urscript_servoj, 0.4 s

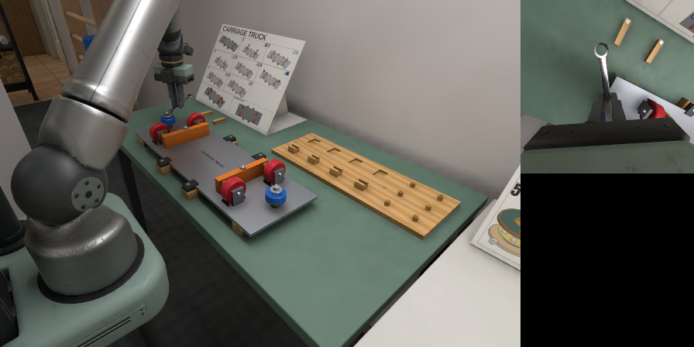R joints -25 45 40 82 -30 63 37, 428 452 53, 0 0 -100, 54 -84 0, 13. Torso joints 477. Base. Camera 27 -465 423, 53 65 -55, 78 -62 1
servoj([-0.4280, 0.7842, 0.6941, 1.4380, -0.5264, 1.1069, 0.6391])
rq_move(225)
set_torso([0.477])
set_base([0.000, 0.000, 0.0000])

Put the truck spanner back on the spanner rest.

servoj([-0.4552, 0.8210, 0.6977, 1.3510, -0.5358, 1.1573, 0.5779])
rq_move(239)
set_base([0.000, 0.000, 0.0001])
